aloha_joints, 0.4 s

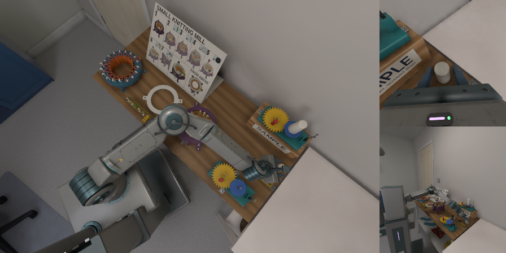R joints 79 74 -66 85 -61 -40 -72, -266 -681 57, -32 -67 -67, -90 43 0, 50. Torso joints 483. Base. Camera -108 -324 937, 24 -12 -96, -51 -86 -2
[1.384, 1.287, -1.145, 1.479, -1.058, -0.697, -1.253, 0.46, 0.483, 0.000, 0.000, 0.000]

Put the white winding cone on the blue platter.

[1.385, 1.286, -1.145, 1.478, -1.062, -0.697, -1.250, 0.17, 0.483, 0.000, 0.000, 0.000]
